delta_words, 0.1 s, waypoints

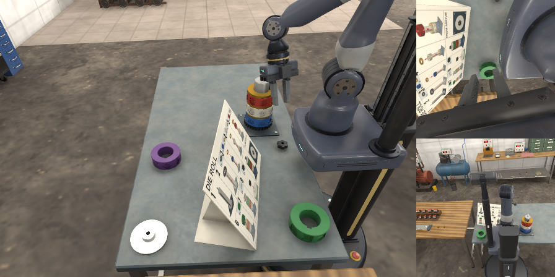R 219 502 764, 13 94 -33, 94 0 35, 30. Base. Camera 815, -2 65 76, 100 4 0

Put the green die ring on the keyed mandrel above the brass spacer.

R right 23 down 36 near 94 tipaway 3 tipleft 1 B500501500
